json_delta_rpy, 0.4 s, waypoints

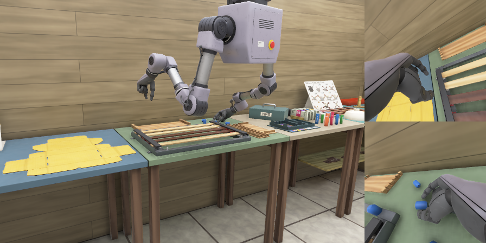R 494 -359 19, 8 77 -63, 97 -20 -13, 18, tips 15 23 124, 23 70 125, 5 43 75, -11 40 67, -27 38 60. L 429 299 259, 0 0 -100, -100 -1 0, 26, tips 15 -18 124, 23 -75 125, 5 -43 74, -11 -40 66, -27 -38 59. Base. Camera -791 1159 462, 72 -66 -22, -67 -74 0

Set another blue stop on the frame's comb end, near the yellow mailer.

{"right": {"position": {"x": 0.5, "y": 3.3, "z": -7.3}, "rotation": {"roll": -0.1, "pitch": 0.0, "yaw": -0.1}, "grip": 0.20, "thumb": {"thumb_x": 0.1, "thumb_y": -0.2, "thumb_z": 0.0}, "index": {"index_x": -0.1, "index_y": 0.2, "index_z": 0.0}, "middle": {"middle_x": 0.0, "middle_y": 0.0, "middle_z": 0.2}, "ring": {"ring_x": -0.1, "ring_y": 0.2, "ring_z": -0.4}, "little": {"little_x": 0.0, "little_y": 0.7, "little_z": -0.5}}, "left": {"position": {"x": -0.2, "y": 0.0, "z": -0.5}, "rotation": {"roll": 0.1, "pitch": 0.4, "yaw": 0.0}, "thumb": {"thumb_x": -0.2, "thumb_y": -0.2, "thumb_z": 0.0}, "index": {"index_x": -0.3, "index_y": 0.9, "index_z": 0.1}, "middle": {"middle_x": 0.0, "middle_y": 0.0, "middle_z": 0.1}, "ring": {"ring_x": -0.1, "ring_y": 0.0, "ring_z": 0.1}, "little": {"little_x": -0.1, "little_y": -0.3, "little_z": -0.5}}, "base": {"forward": -0.1, "left": 0.0, "turn_left": 0.0}}
